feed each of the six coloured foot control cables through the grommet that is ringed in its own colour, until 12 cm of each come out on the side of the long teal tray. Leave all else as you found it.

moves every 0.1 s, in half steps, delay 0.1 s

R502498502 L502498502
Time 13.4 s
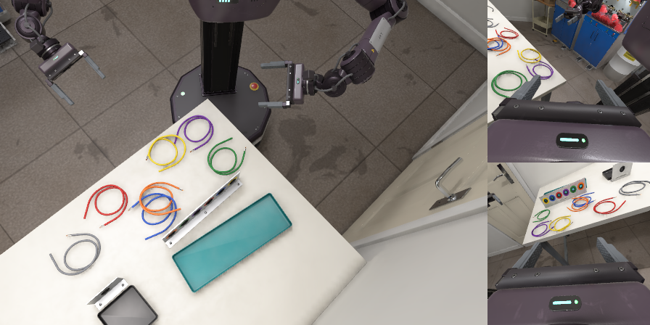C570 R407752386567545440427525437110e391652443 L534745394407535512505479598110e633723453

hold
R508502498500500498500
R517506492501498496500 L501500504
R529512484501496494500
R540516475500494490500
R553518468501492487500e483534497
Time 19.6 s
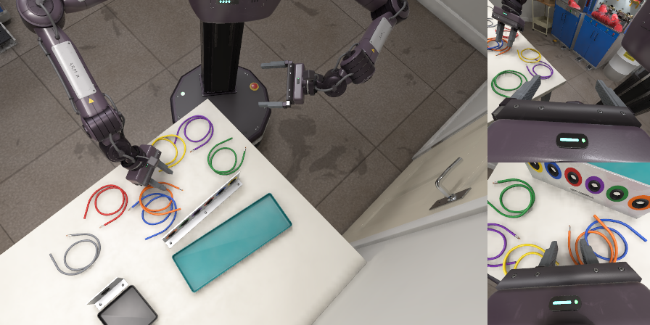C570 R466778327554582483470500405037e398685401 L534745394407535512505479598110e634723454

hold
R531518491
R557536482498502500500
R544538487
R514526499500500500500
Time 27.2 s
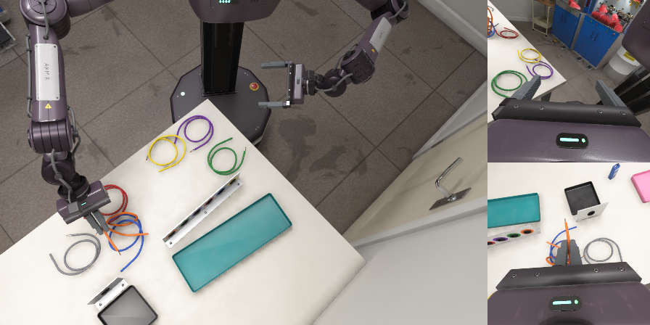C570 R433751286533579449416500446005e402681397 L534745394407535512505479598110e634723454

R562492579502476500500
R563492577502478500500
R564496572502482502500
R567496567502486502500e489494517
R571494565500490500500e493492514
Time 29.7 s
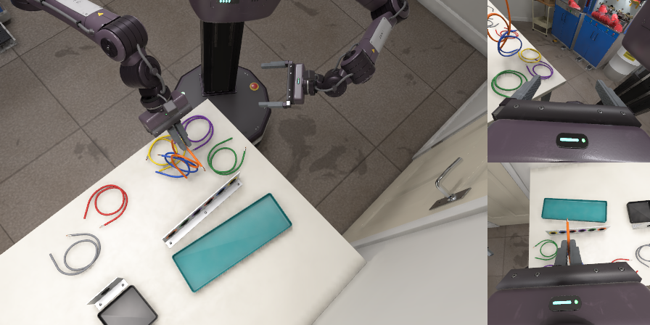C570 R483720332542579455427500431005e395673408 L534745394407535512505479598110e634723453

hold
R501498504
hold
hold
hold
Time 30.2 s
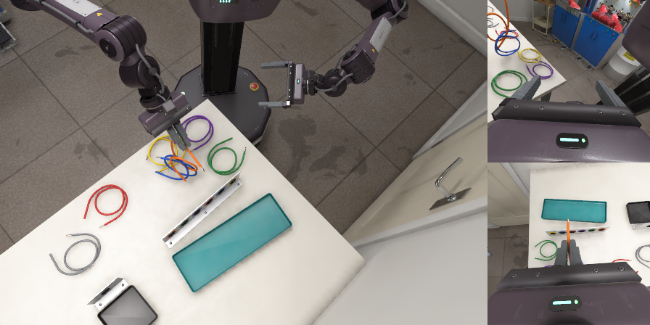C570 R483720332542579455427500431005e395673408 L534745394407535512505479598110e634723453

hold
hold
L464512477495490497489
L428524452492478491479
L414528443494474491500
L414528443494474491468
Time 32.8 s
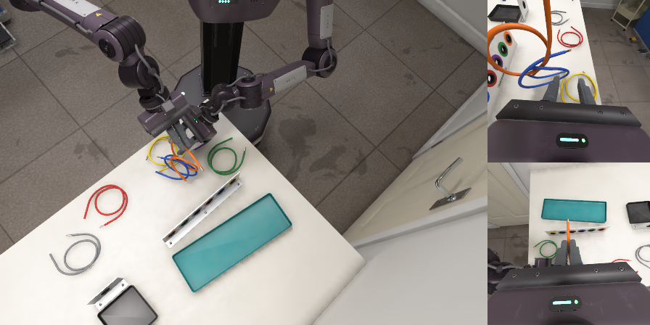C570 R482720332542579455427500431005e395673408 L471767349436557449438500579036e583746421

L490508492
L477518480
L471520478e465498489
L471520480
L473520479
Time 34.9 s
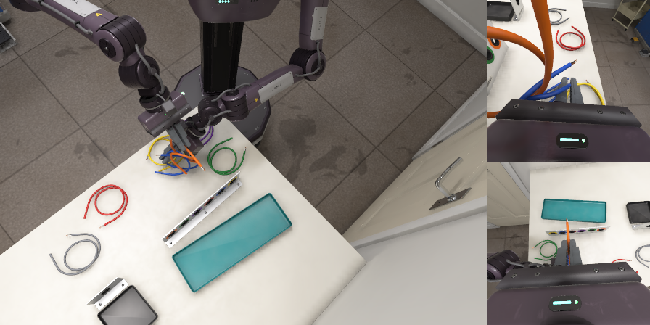C570 R482720332542579455427500431005e395673408 L461775341436558450438500579005e572745417

L503498503
hold
hold
hold
R481480486498506498500
R461462469495510495500 L502498502
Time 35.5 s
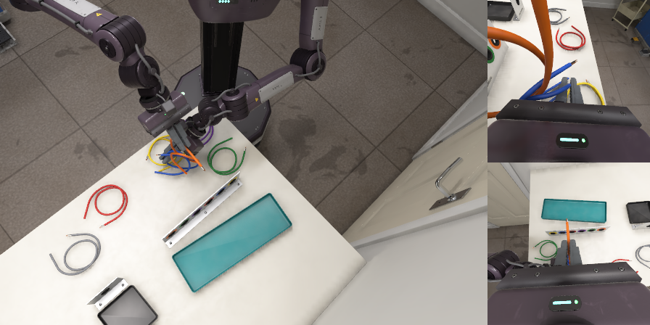C570 R482719331542579455427500432005e395673408 L461775341436558450438500579005e573745417

R453454463493512495500
R453456463493512495500
R456456464493512495500e494494511
R456454464491512496500
R455454462491512496500 L509498502503496495500
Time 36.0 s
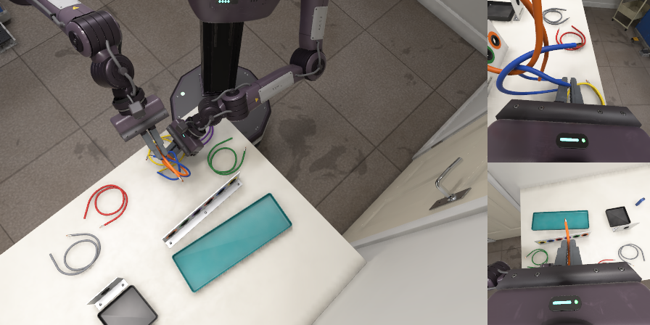C570 R468706319540573444419500441005e392673413 L461775341436558450438500579005e573745417

R453458463493512495500 L515496501506492491500
R456456464493512495500 L514494499510490490500
R456454464491512496500 L514494497510488488500
R454454465491512496500 L514494499510488488500
R454454465491512496500 L514496499510490490500
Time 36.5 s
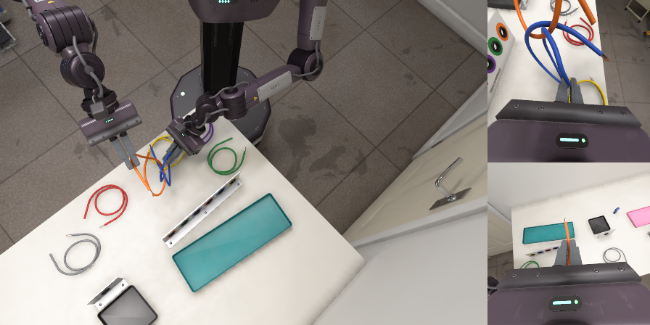C570 R454695309537567435413500451005e392673413 L465774341447568449431500572005e569743415

R456456464491510496500 L508496500
R456456464491510496500 L504498501502498498500
R456456464491512496500
R454454465491512498500
R454454465491512498500e510482492
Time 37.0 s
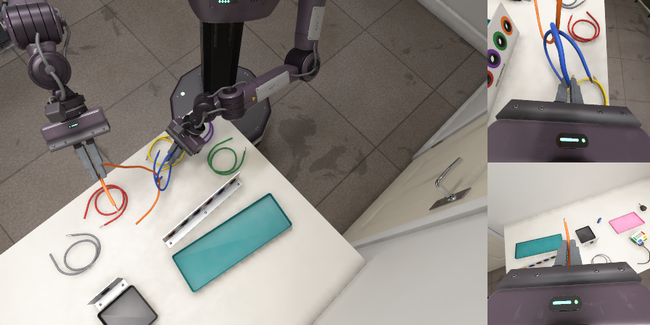C570 R441683298532560427408500460005e393671412 L466774340450571450429500571005e568743415

R454454465491512496500
R454454465489512498500
R456458468491512498500
R474474481
R493490495498502500500
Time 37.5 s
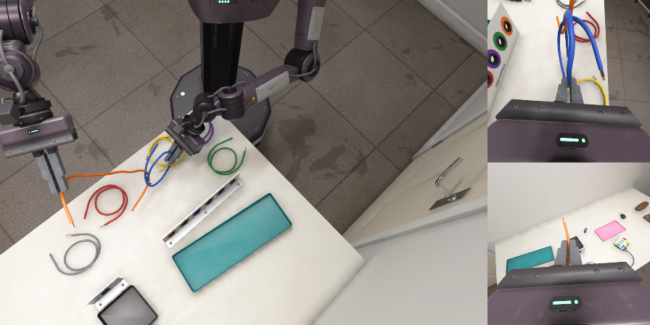C570 R430673289527554420405500469005e395668410 L466774340450571450429500571005e568743415

hold
hold
hold
hold
hold
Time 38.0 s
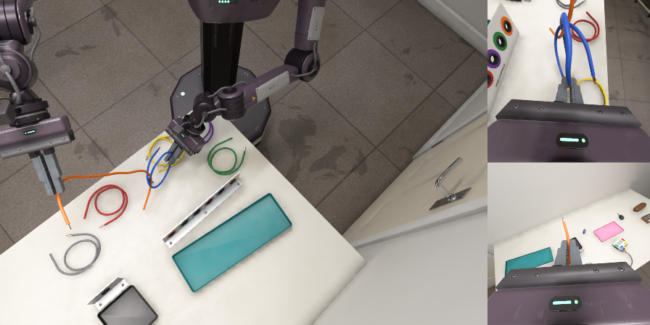C570 R429673288526554420405500469005e396667410 L466774340450571450429500571005e568743415

hold
hold
R489468494494502499500 L509498506500498500500
R474438485489504496500 L518500508
R470426482489504496500 L521500510500496500500
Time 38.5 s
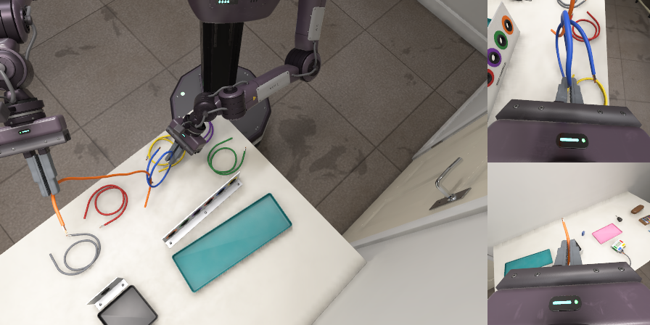C570 R426667286526550417405500470005e397666409 L467774341451571449429500570005e569744415

R470428482489504496500 L521500510
R470428482489504496500 L521500510500496500500
R470430482487504499500 L520502508
R470428482487504499500 L518500508500496500500
R470434484489504498500 L518500508e506508511
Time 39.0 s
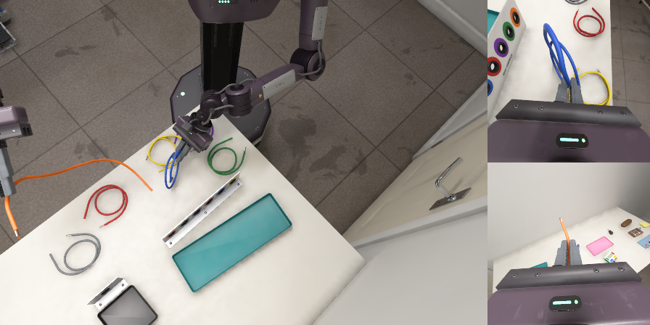C570 R417648280524541412404500473005e403659405 L473775343452571448426500568005e573746417

R484458491493502497500 L512500508
hold
hold
hold
hold
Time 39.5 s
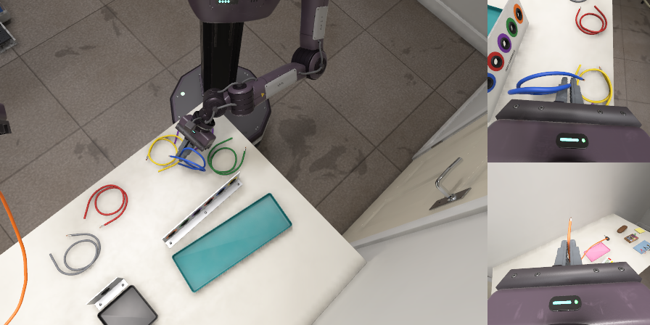C570 R415643279524538411403500474005e405656404 L474775344453571448426500567005e574747419

hold
R505498505
hold
R503498505
hold
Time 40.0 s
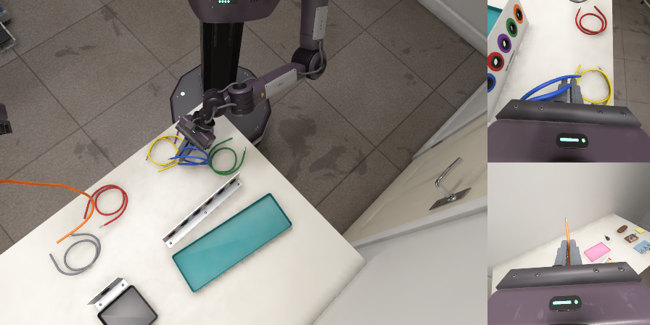C570 R415643279524538411403500474005e405657404 L474775344453571448426500567005e574747419

hold
hold
hold
hold
hold
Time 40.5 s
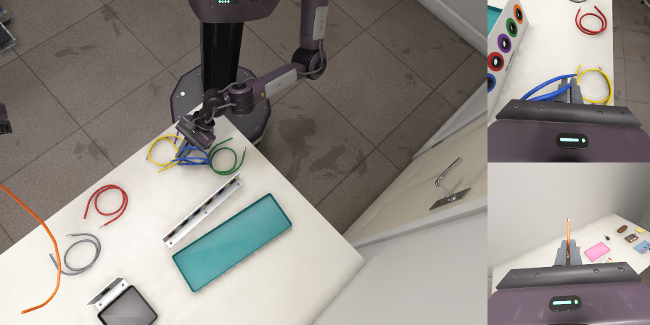C570 R415643279524538411403500474005e405657404 L474775344453571448426500567005e574747419

hold
hold
hold
hold
hold
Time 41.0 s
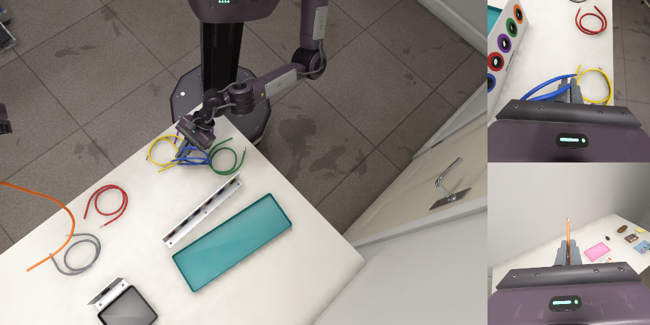C570 R415643279524538411403500474005e405657404 L474775344453571448426500567005e574747419

hold
hold
hold
hold
hold
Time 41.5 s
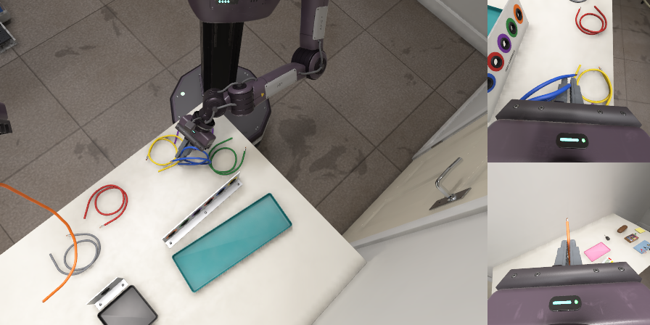C570 R415643279524538411403500474005e405657404 L474775344453571448426500567005e574747419

hold
hold
hold
hold
hold
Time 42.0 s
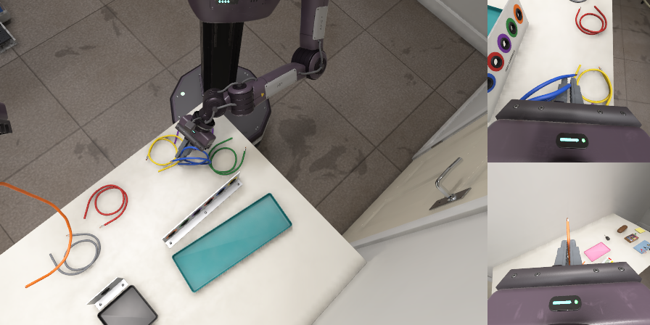C570 R415643279524538411403500474005e405657404 L474775344453571448426500567005e574747419

hold
hold
hold
hold
hold
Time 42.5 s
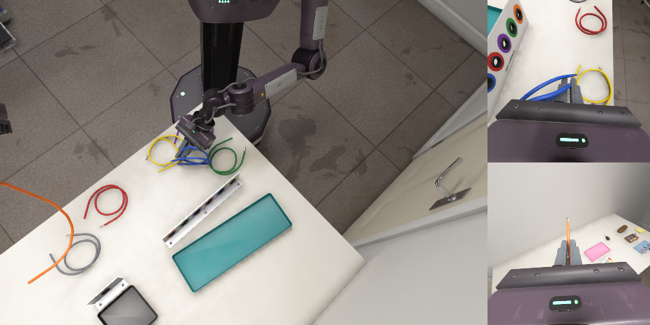C570 R415643279524538411403500474005e405657404 L474775344453571448426500567005e574747419

hold
hold
hold
hold
hold
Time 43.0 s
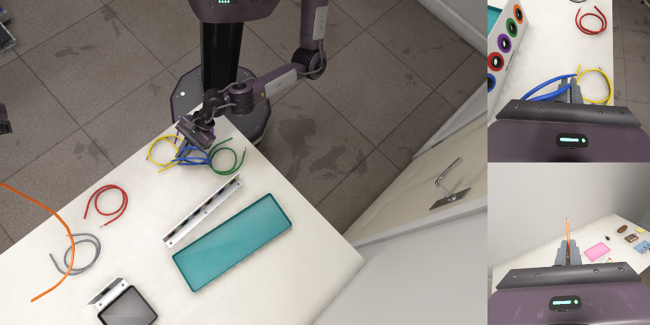C570 R415643279524538411403500474005e405657404 L474775344453571448426500567005e574747419

hold
hold
hold
hold
hold
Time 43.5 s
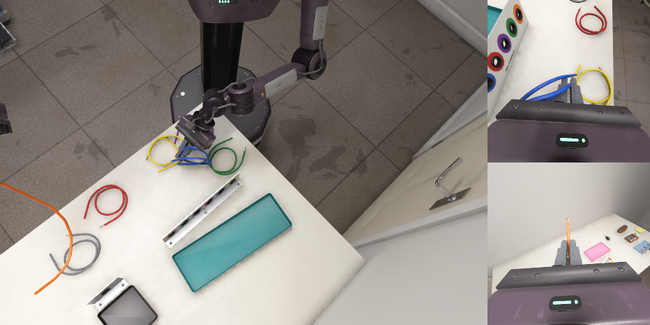C570 R415643279524538411403500474005e405657404 L474775344453571448426500567005e574747419

hold
hold
hold
hold
hold
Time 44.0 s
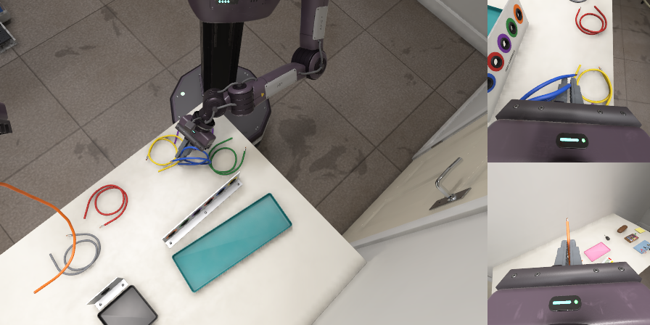C570 R415643279524538411403500474005e405657404 L474775344453571448426500567005e574747419

hold
hold
hold
hold
hold
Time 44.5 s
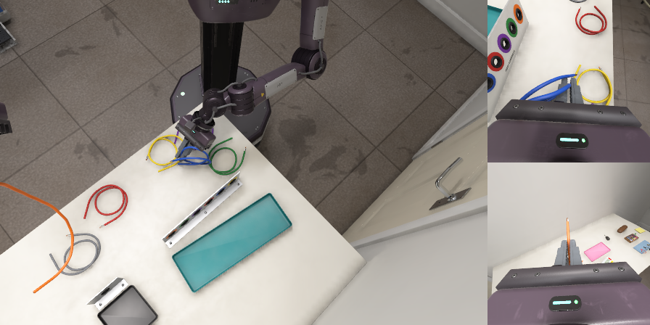C570 R415643279524538411403500474005e405657404 L474775344453571448426500567005e574747419

hold
hold
hold
R521518524502490502500
R542538544507480503500
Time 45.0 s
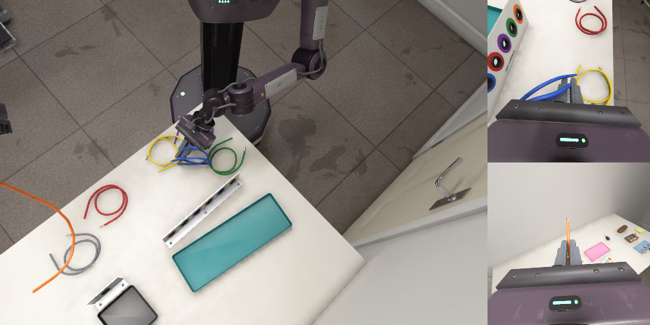C570 R417645280526539412404500471005e403658405 L474775344453571448426500567005e574747419

R548546553509478504500
R550548553511478504500e477518519
R552548550511476504500e481516518
R550548551509476504500
R547550549509478504500
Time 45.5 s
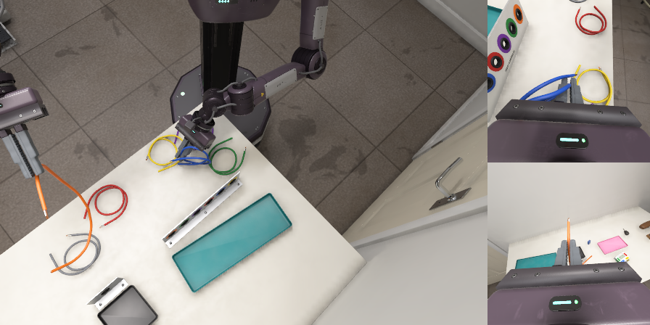C570 R430658294542547423412500452005e396664411 L474775344453571448426500567005e574746419

R544550546509478504500
R539554539507480505500
R535560531508482507500
R530564524508486507500
R526564515507488505500
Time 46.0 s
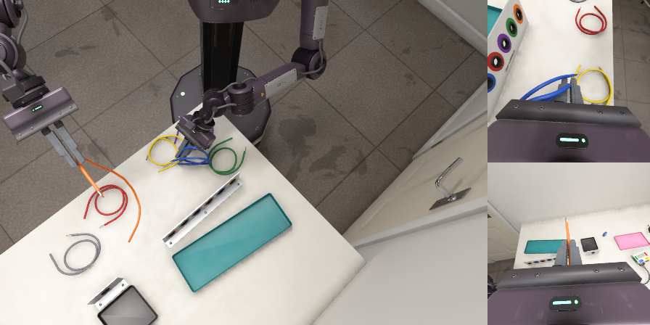C570 R439674303552555435422499438005e392670414 L474775344453571448426500567005e574746419

R520564508507492505500
R517566505505494505500
R515566503505494505500
R513564501505494505500
R513558501505496505500
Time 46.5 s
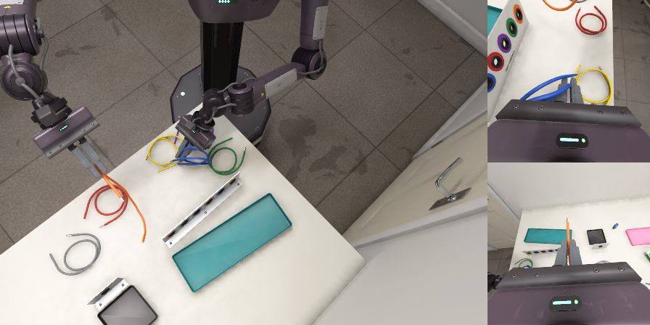C570 R443691303553561441426500433005e391674414 L474775344453571448426500567005e574746419

R510554500505498503500 L502498502
R508552498503500503500e503500495
R506552499503500503500e503500495
R508546498503500503500
R506550499505500505500
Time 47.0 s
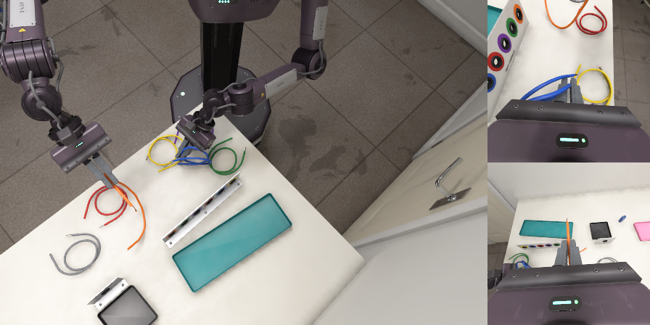C570 R445708302552565445427500432005e391676413 L474775344453571448426500567005e574747419

R508550498505500505500
R506548499503500503500
R506548499503500503500
R506544499503500503500
R504526499
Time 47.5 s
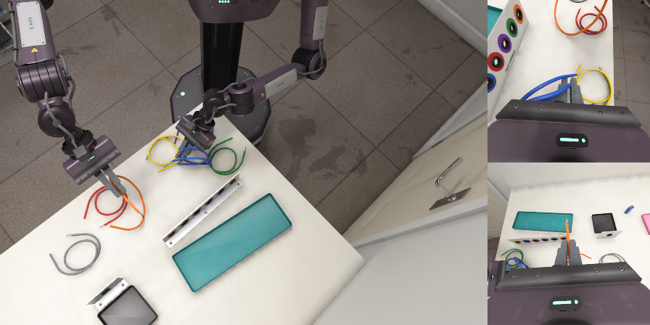C570 R447722301549569447427500432005e392678411 L474775344453571448426500567005e574747419

hold
R503498503
hold
hold
hold
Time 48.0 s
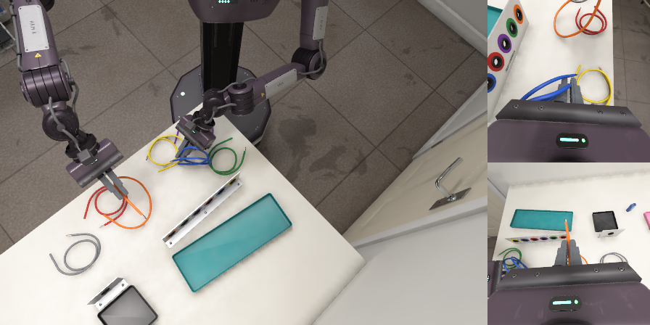C570 R447723301549569447427500432005e392679411 L474775344453571448426500567005e574747419

hold
hold
hold
hold
hold
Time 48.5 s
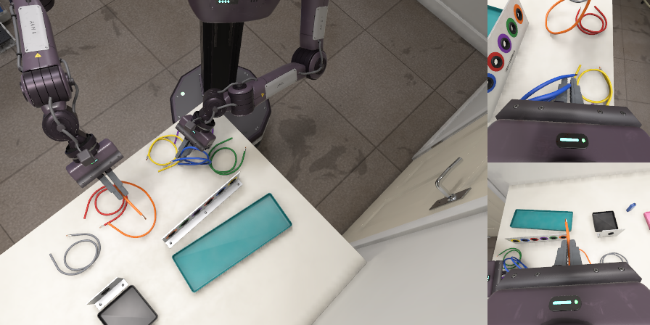C570 R447723301549569447427500432005e392679411 L474775344453571448426500567005e574747419

hold
hold
hold
hold
hold
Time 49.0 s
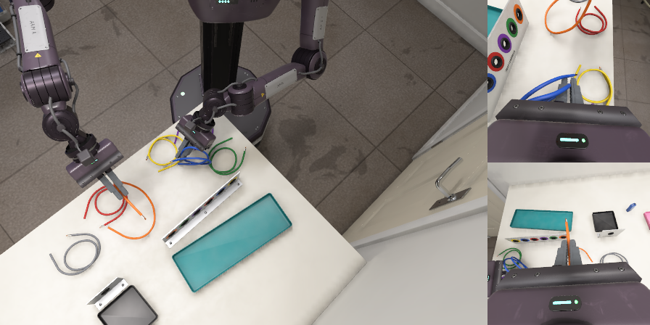C570 R447723301549569447427500432005e392679411 L474775344453571448426500567005e574747419

hold
hold
hold
hold
R498518498502498502500
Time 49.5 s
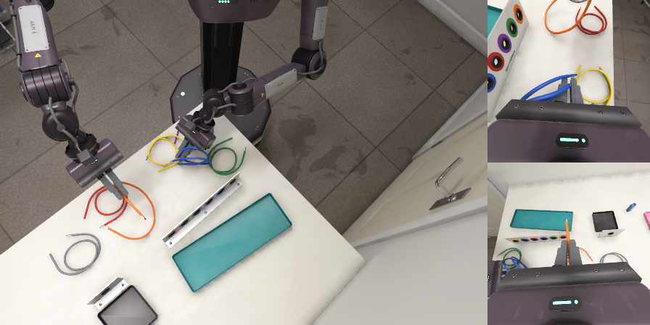C570 R447723301549569447427500432005e392679411 L474775344453571448426500567005e574747419

R492538493503496503500
R492546490503496503500
R492544490503496503500
R492544491503496503500
R492544491503496503500
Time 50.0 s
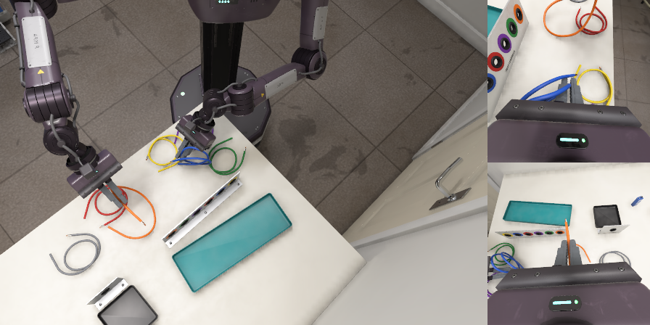C570 R444736297549573452430500429005e395680406 L474775343453571448426500567005e574747419

R492546491503496503500
R492546491503496503500
R494544489503496503500
R492540491501496504500
R495524497
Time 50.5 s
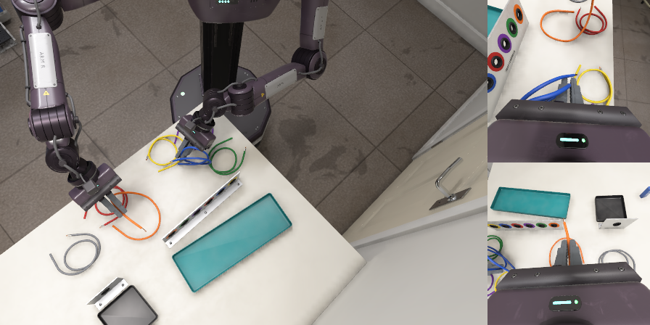C570 R442749294549575456433500426005e399682401 L474775343453571448426500567005e574747419

R498506502
R503496503500500500500
hold
hold
hold
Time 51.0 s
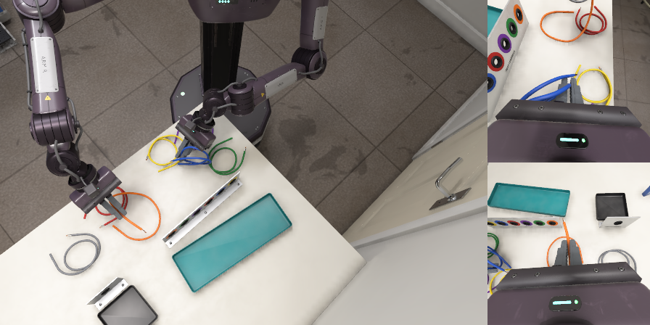C570 R442750294549576456433500426005e399683400 L474775344453571448426500567005e574747419

R513518512500508500500
R523538524502516502500
R527544529500518502500
R528542527500518502500e491510508
R528544527502520502500e497508503
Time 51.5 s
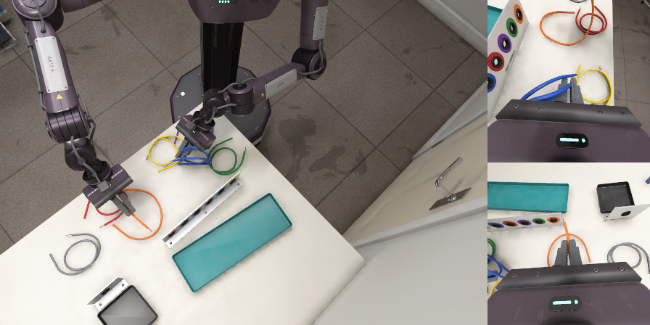C570 R447759299542577451424500435005e396685403 L474775344453571448426500567005e574747419

R528542525500518500500e500512500
R525542523500512500500
R523542520500508500500
R519542514
R517536511500502500500
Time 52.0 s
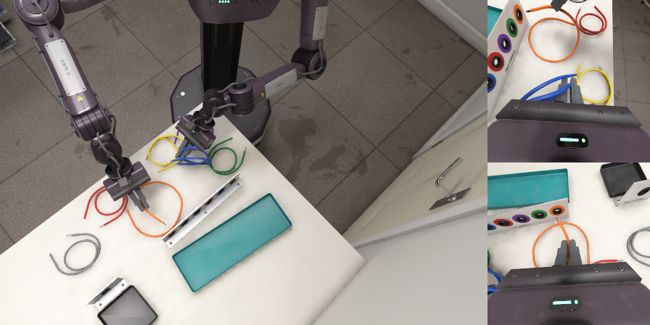C570 R453771303536577447418500443005e397689403 L474775344453571448426500567005e574747419

R510522508
hold
hold
R500496502
hold
hold
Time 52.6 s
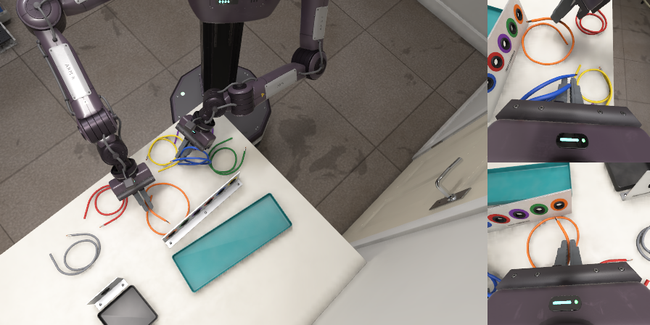C570 R454775304536577447417500444005e397690402 L474775344453571448426500567005e574747419

R502496500
R500496500
hold
R500498502
hold
hold
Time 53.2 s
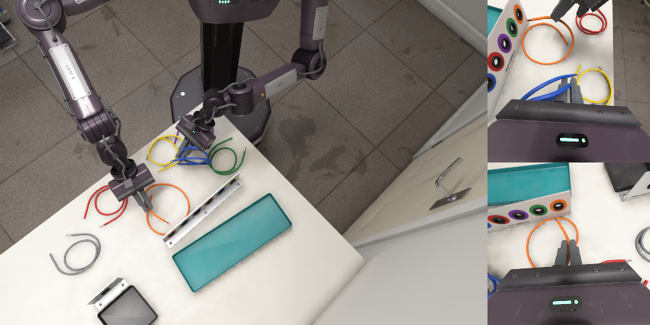C570 R454774304536577447417500444005e397690402 L474775344453571448426500567005e574747419

R504494491500514500500
R508492482500524500500
R514494481500518502500
R519496484
R519498486
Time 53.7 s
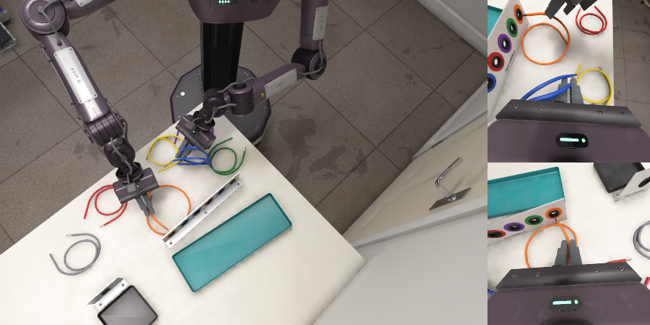C570 R456774300529577444411500454005e399690399 L474775344453571448426500567005e574747419

R518498488
R513498493
hold
hold
hold
hold
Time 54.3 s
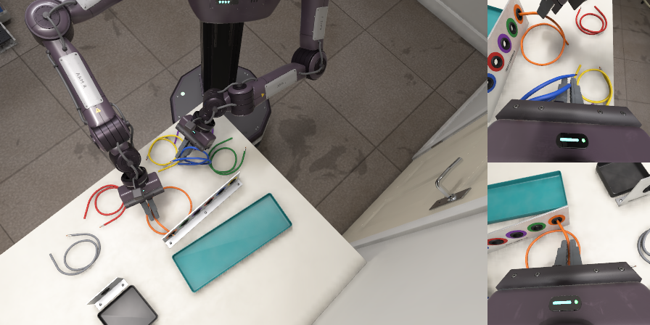C570 R459774297529577444411500454005e402690396 L474775344453571448426500567005e574747419

hold
R501498504
hold
hold
R500498502
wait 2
R515500493500492500500
R527502482502484502500
R532502477502480502500
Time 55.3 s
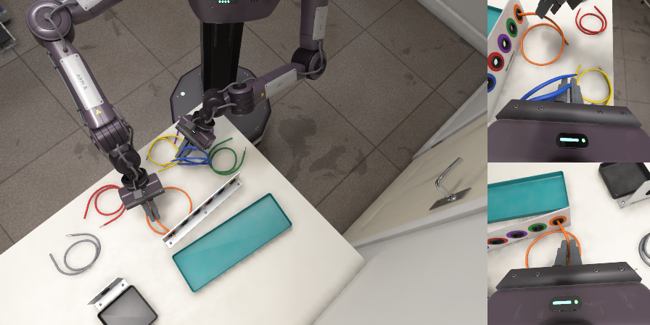C570 R461774295532578446414500449005e405690393 L474775344453571448426500567005e574747419

R532502477502480502500
R532502477502482502500
R528502480503482503526
R518500490
R508496498500496500500
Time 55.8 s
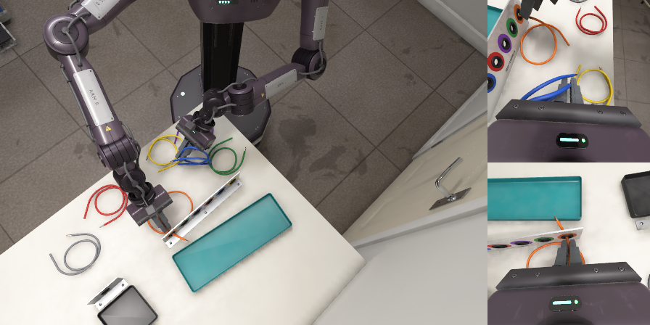C570 R468776289538580454423500436004e413691387 L474775343453571448426500567005e574747419

hold
hold
hold
hold
hold
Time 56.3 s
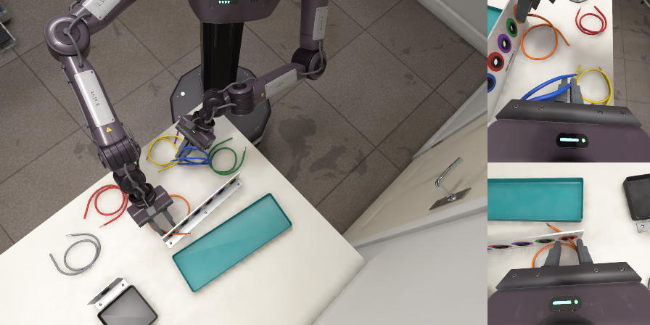C570 R469776289539580454424500436030e414691386 L474775344453571448426500567005e574747419

R500494502500500502504
R501472506505496505500
R504450507510492510500
R515442503510494510500e537460480
R524448497508496509500
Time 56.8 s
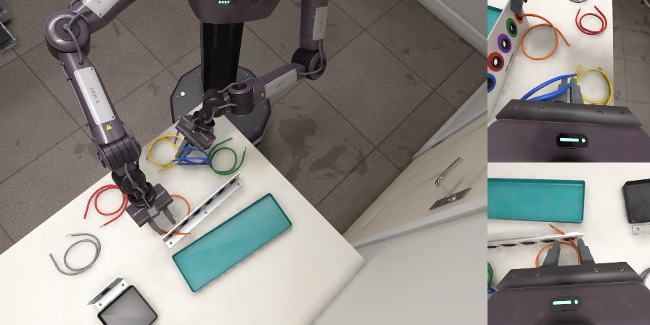C570 R470767290536584460426500433034e417685384 L474775344453571448426500567005e574747419

R516468497
hold
hold
hold
R503498503
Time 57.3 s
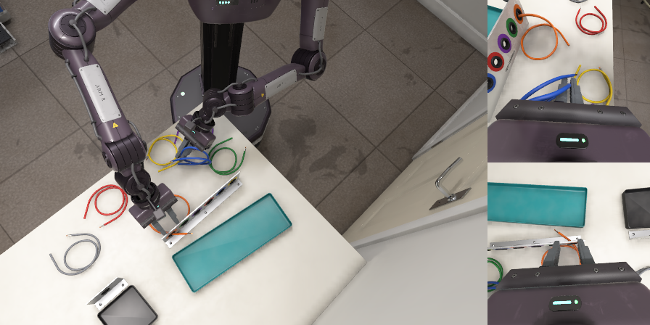C570 R472764289535586462427500432034e419682383 L474775344453571448426500567005e574747419

R505498503500500500503
R515498503504492507500
R529500504506484517504
R540500504507480523500
R540500504507480525500
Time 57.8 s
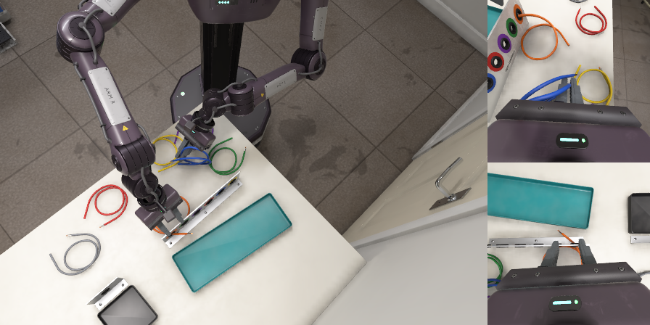C570 R476764289530589467433496426038e425681380 L474775344453571448426500567005e574747419

R537506500505484523500
R528520498505488522500
R518538496505492515500
R513548493504496509500
R509554494504500507500
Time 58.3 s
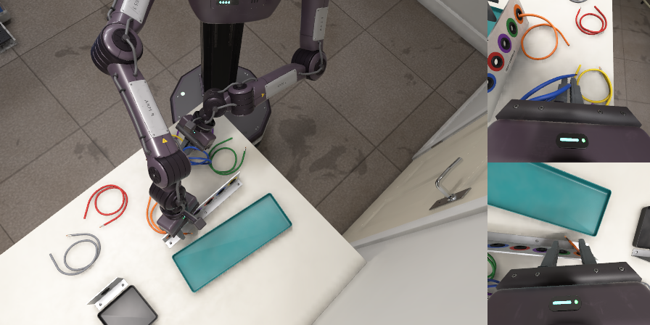C570 R484771288517595476444489418038e445681374 L474775344453571448426500567005e574747419

R507554492503502505500
R499538488
R488514482500500502500
R481498479
R483496479
